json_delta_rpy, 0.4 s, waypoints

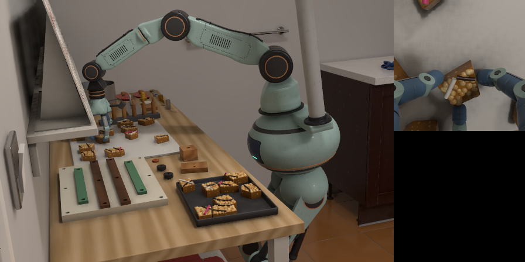R 614 -165 884, 0 0 -100, 60 80 0, 45, tips 0 -30 147, 27 15 147, -27 16 147. Base. Camera 566 1704 1418, -16 -95 -28, -98 19 -6

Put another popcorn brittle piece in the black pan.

{"arm": {"position": {"x": -1.5, "y": 1.6, "z": 23.3}, "grip": 0.20, "thumb": {"thumb_x": 0.0, "thumb_y": 3.6, "thumb_z": -1.6}, "index": {"index_x": -4.9, "index_y": -3.3, "index_z": -1.4}, "middle": {"middle_x": 3.9, "middle_y": -3.2, "middle_z": -1.4}}, "base": {"forward": -0.1, "left": -0.1, "turn_left": 0.0}}
